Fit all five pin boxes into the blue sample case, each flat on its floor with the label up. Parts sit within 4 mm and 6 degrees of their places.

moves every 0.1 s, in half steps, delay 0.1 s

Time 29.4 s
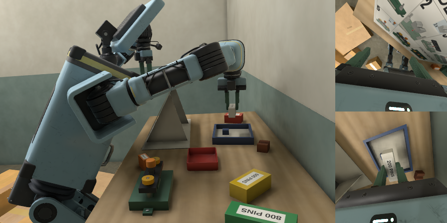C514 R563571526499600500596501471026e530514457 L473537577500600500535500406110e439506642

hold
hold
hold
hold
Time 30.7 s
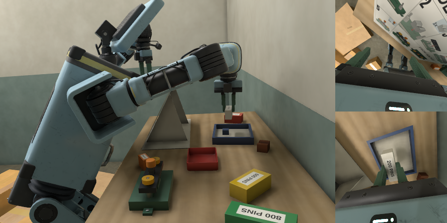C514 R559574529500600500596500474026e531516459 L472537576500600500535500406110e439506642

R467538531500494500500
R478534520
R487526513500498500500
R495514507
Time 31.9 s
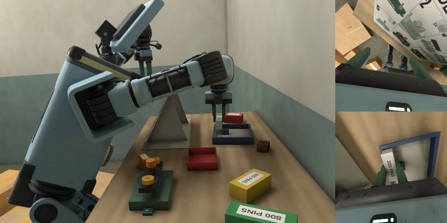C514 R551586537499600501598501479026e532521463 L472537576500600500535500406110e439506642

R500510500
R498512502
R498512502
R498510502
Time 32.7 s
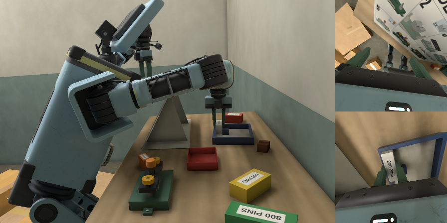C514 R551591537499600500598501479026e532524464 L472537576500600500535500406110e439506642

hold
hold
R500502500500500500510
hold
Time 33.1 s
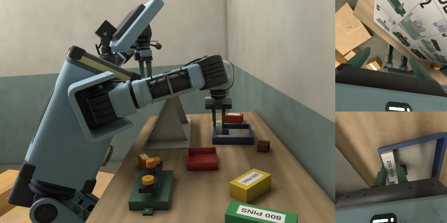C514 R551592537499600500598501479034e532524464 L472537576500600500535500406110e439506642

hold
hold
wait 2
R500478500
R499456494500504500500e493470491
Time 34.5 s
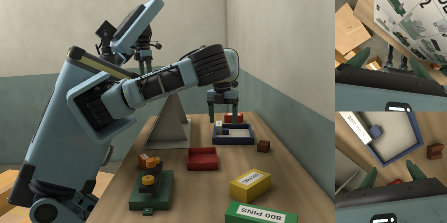C514 R549579503500600501583500445081e527516433 L472537576500600500535500406110e439506642

R494502392500536500500
R494500394498536500500
R496498396498536500500
R494500398498538500500
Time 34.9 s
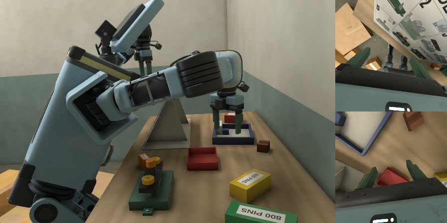C514 R548579477500600501562501422081e516520407 L472537576500600500535500406110e439506642

R494500396498538500500
R494500398498536502500
R494500398500536500500
R494500398500538500500
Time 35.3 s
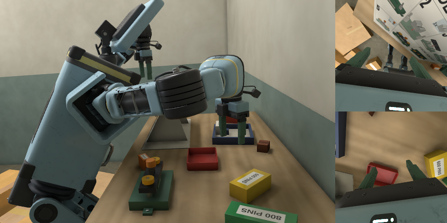C514 R547579454500600501537501407081e503529391 L472537576500600500535500406110e439506642

R494500398498538500500
R494498396498536500500
R494500396498536500500
R494500394500536500500
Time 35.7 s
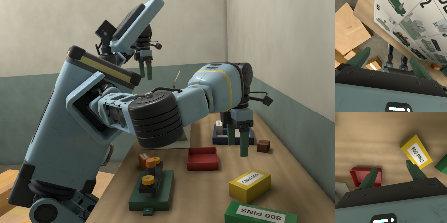C514 R545579434500600501513501401081e492536383 L472537576500600500535500406110e439506642

R494500394500536500500
R494500392498536500500
R496502392498536502500e454516482
R496502394498534502500e458508486
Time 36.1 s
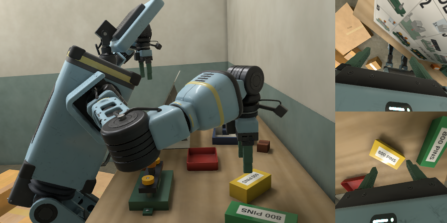C514 R544579408500600501481501402081e477545376 L472537576500600500535500406110e439506642

R494504392498532500500e463508489
R494506394498530500500
R495510406498526500500
R497514420500522500500
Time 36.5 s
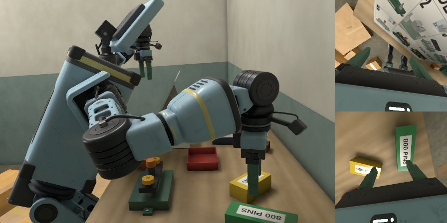C514 R543580387499600501461500408081e471546375 L472537576500600500535500406110e439506642

R499520444500514498500
R499522466498508498500
R499514484
hold
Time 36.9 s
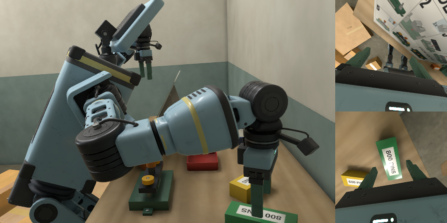C514 R542585376500600500452500412081e468547374 L472537576500600500535500406110e439506642

hold
hold
R500514504
R499528506
R496534504500500502500e496510500
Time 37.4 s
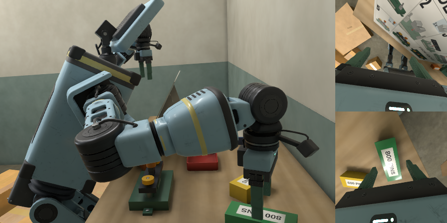C514 R542586376500600500452500412081e468547374 L472537576500600500535500406110e439506642

R498534502
R500528500
R500520500
R500510500
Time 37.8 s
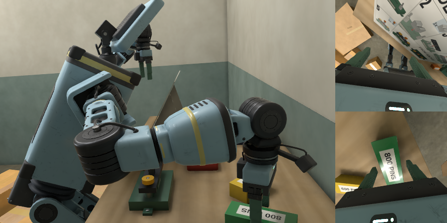C514 R542593377499600500452500412081e467548374 L472537576500600500535500406110e439506642

hold
hold
R500500500500500500462
hold
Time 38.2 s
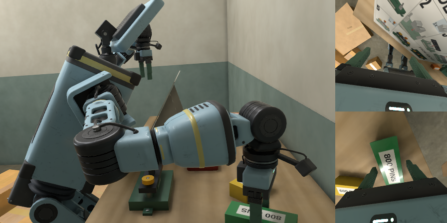C514 R542594377499600500452500412080e467548374 L472537576500600500535500406110e439506642

hold
hold
hold
hold
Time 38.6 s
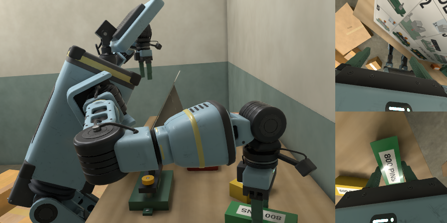C514 R542594377499600500452500412054e467548374 L472537576500600500535500406110e439506642

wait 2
R500478502
R501454506500498500500
R505432528
R509422549500496500500
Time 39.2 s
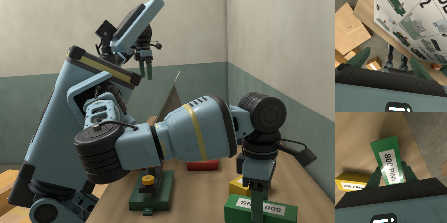C514 R542588378499600500453500412054e467547374 L472537576500600500535500406110e439506642

R511434573500494500500
R513452593500494500500
R513470601500494500500
R514484603502494500500
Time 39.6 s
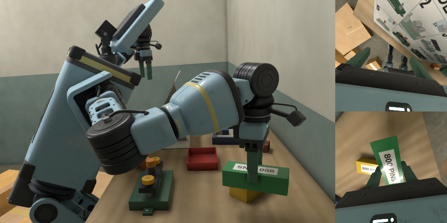C514 R545575395500600500457499410054e474544375 L472537576500600500535500406110e439506642

R514492607502494500500
R514496607500494500500
R514496607500492500500
R514496609500492500500
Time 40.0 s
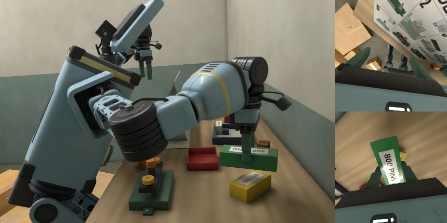C514 R547574418500600500461500408054e484540379 L472537576500600500535500406110e439506642

R514498607502494500500e561474534 Le500500500
R514498607502494500500e562472538
R516496605500494500500e565470546
R514498607500492500500e565470552
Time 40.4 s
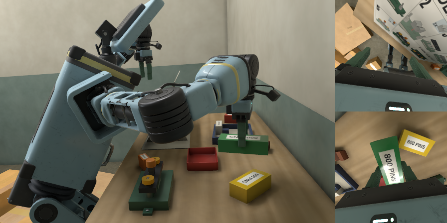C514 R551574442499600500466500406054e497535386 L472537576500600500535500406110e439506642

R514496605500492498500
R514498605500494500500
R514498605502494500500
R514496605502494500500
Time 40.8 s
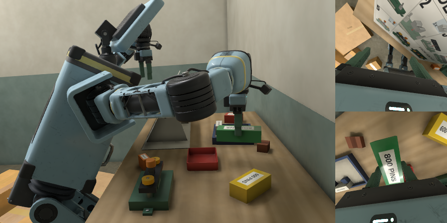C514 R554574466499600500471499404054e512529400 L472537576500600500535500406110e439506642

R514498605500494500500e552478580
R514498605500494500500
R514500605502494498500
R513504601502494498500
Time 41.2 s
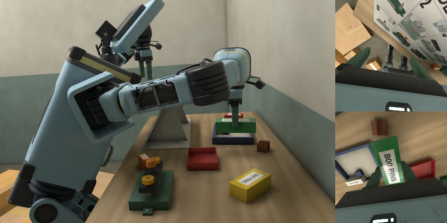C514 R557574489499600500475500403054e524525418 L472537576500600500535500406110e439507642

R513510593500494500500
R509514579500496500500
R507518554
R505520530
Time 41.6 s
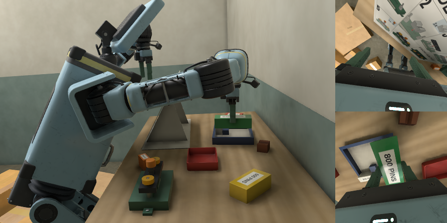C514 R559578509499600500479500402054e531525438 L472537576500600500535500406110e439507642

R503512512
hold
hold
R498496500500498500500
hold
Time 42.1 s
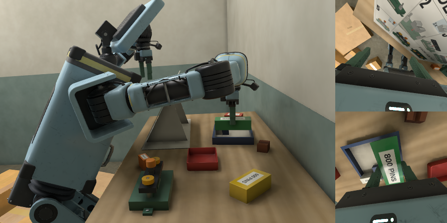C514 R560580511499600500479500402054e532526440 L472537576500600500535500406110e439507642

R500498500
hold
R500502498
R498506498
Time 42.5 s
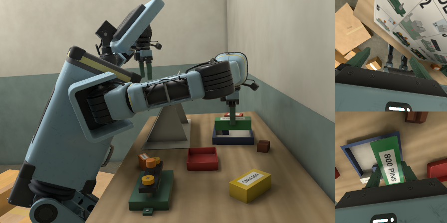C514 R560580511499600500479500402054e532526440 L472537576500600500535500406110e439507642

R498510500
R500508500e500498500
R500508500e500496502
R500508500500500498500
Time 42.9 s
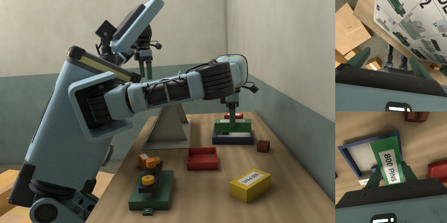C514 R560582511499600500479500402054e532527440 L472537576500600500535500406110e439506642

R498510500
R498508500
R498508500
R500508498
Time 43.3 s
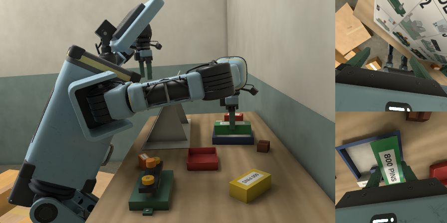C514 R559585511500600500479500402054e532527440 L472537576500600500535500406110e439506642

R500508498
R500508500
R500508500
R500508500
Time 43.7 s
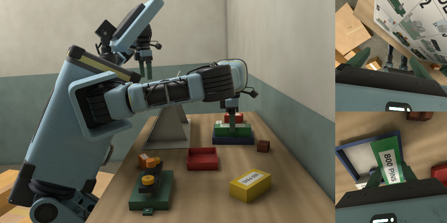C514 R559587511500600500479500402054e532528439 L472537576500600500535500406110e439506642

R498508498
R498508498
R500510498
R500508498
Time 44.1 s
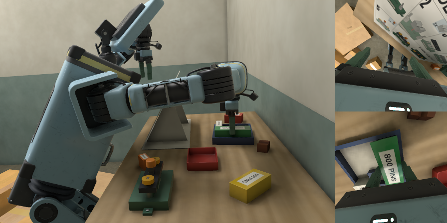C514 R559590510500600500479500402054e532530439 L472537576500600500535500406110e439506642

R500508500
R500506500
hold
hold
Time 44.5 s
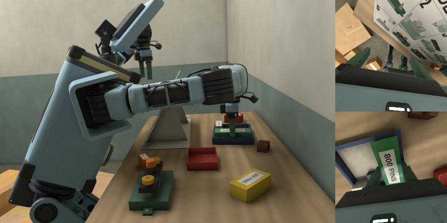C514 R559592510500600500479500402054e532531439 L472537576500600500535500406110e439506642

hold
R500500500
R500502500498500500500
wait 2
R500498500
hold
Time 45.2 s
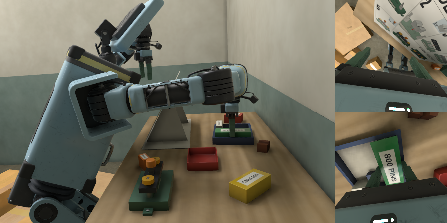C514 R559592510500600499479499402054e532531439 L472537576500600500535500406110e439506642

hold
hold
R500500500500500500510
hold
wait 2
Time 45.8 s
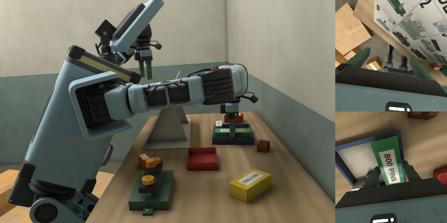C514 R559592510500600499479499402064e532531440 L472537576500600500535500406110e439506642

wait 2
R500482500
R499464494
R495450470500492500500
R493450442500484500517
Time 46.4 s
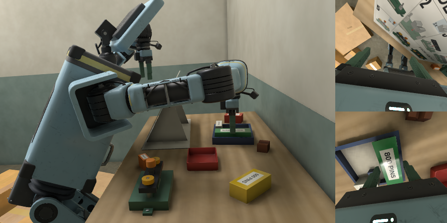C514 R559585508500600499482499402064e531528437 L472537576500600500535500406110e439506642

R491462421500478500500
R489478407500476500500
R489490401500474500500
R489496401500472502500
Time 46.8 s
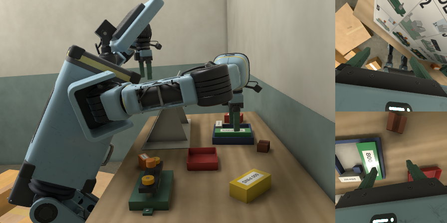C514 R557579488500600500500500400081e525528419 L472537576500600500535500406110e439506642

R489498401500472502500e455504424
R489498401500472500500
R489500399500470500500
R489500399498470500500
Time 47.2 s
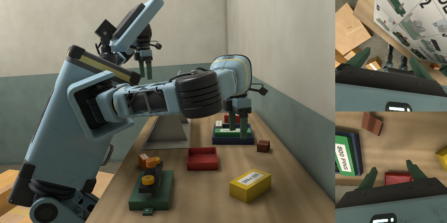C514 R554579469500600500519500402081e517529405 L472537576500600500535500406110e439506642

R489500399498472500500
R489500401500472500500
R489502399500472500500
R489502399500472500500
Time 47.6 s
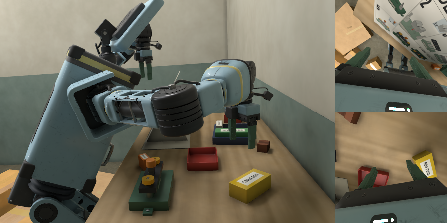C514 R552579444500600500543500410081e500535388 L472537576500600500535500406110e439506642

R489504399498472500500
R489508405498476500500
R490512415500480500500
R493514428500482500500
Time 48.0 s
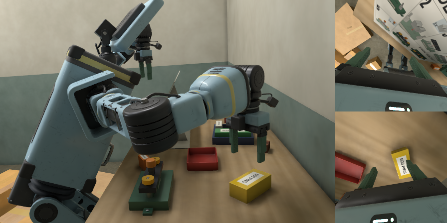C514 R549580425500600500557500418081e490538382 L472537576500600500535500406110e439506642

R495518450500488500500
R497522470
R499514486
R500504496
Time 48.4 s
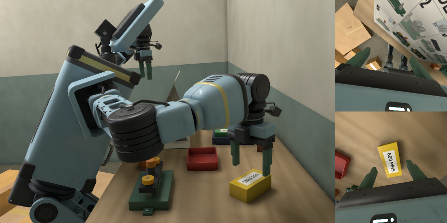C514 R548585415500600501563500422081e482540378 L472537576500600500535500406110e439506642

hold
hold
R500514500
R500528500
R498534500
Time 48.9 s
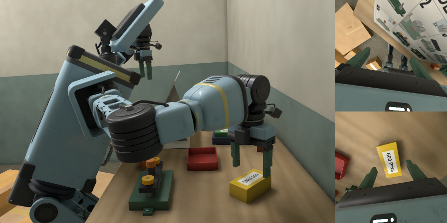C514 R548586415500600501563500422081e482540378 L472537576500600500535500406110e439506642

R500532500498500500500
R500528500
R500520500
R500510500
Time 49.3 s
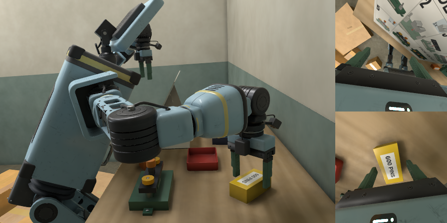C514 R548593415500600499563500422081e482541378 L472537576500600500535500406110e439506642

hold
hold
R500500500500500500462
hold
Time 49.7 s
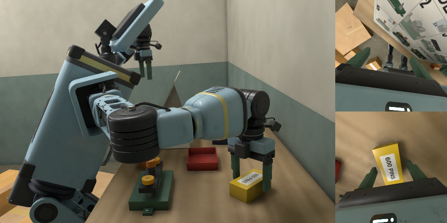C514 R548594415500600500563500422081e482541378 L472537576500600500535500406110e439506642

hold
hold
hold
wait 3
R500478500500494500500
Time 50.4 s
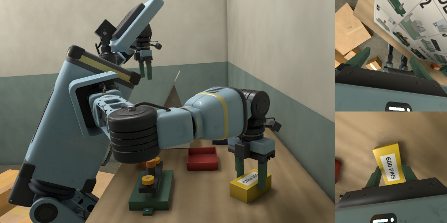C514 R548594415500600500563500422054e482541378 L472537576500600500535500406110e439506642

R501454506500486500500
R507434528500476500500
R511422551500464500500
R513432575500456500500
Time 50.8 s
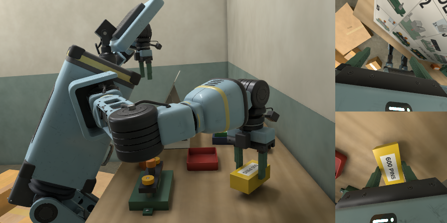C514 R549583418500600500573500432054e486539380 L472537576500600500535500406110e439506642

R515454591500452500500
R517472601500448500500e566472540 Le500500500
R520484605500446500500e567468546
R520490607500446500500e567472552
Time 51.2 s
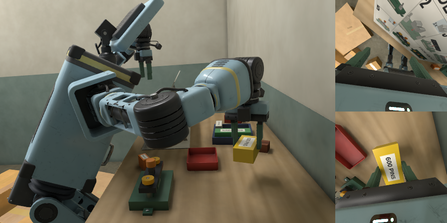C514 R553575439500600499593500464054e501534389 L472537576500600500535500406110e439506642

R516498607500446500500e566476558
R518498605502444500500
R518498605502442500500
R518498605500442500500
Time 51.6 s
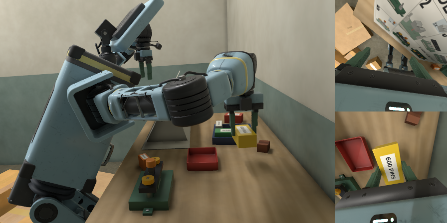C514 R557574462500600500600500507054e515529403 L472537576500600500535500406110e439506642

R518498607500442500500
R518498607500442500500e550486584
R518498607502442500500e544488586
R518498605502444498500e538490589
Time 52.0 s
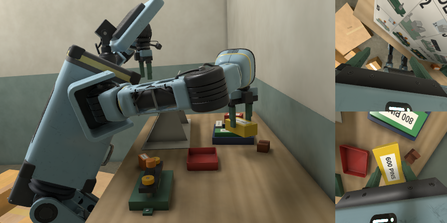C514 R561574486500600499587501549054e526527422 L472537576500600500535500406110e439506642

R518498605500446498500e533492591
R518498607500446500500
R518500605502448500500
R518504603502450498500
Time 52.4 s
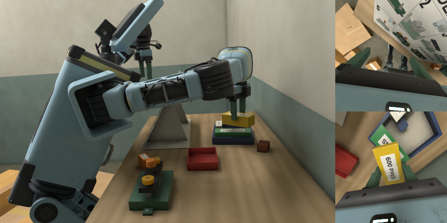C514 R565574509500600500559501581054e532526444 L472537576500600500535500406110e439506642

R518504603500454498500
R515508593500460500500
R513514579500466500500
R511520553502478498500
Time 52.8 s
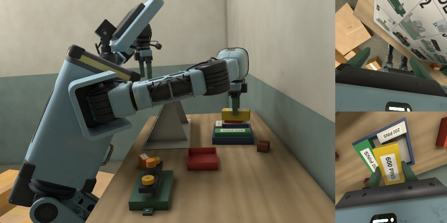C514 R568575528500600500532500595054e533527461 L472537576500600500535500406110e439506642

R507520531502490498500
R505514512500496500500
hold
hold
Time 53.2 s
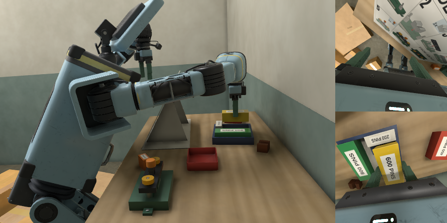C514 R569580537500600500521500598054e532530470 L472537576500600500535500406110e439506642

R500496498
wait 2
R498500500
R498504498500500498500
R498508498
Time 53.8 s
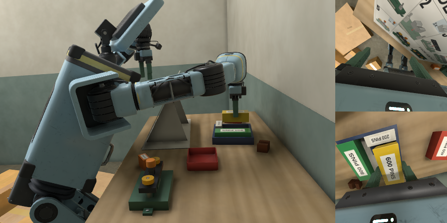C514 R569580537501600500521500598054e533530469 L472537576500600500535500406110e439506642

R500510500
R500510500
R500508500
R498508500
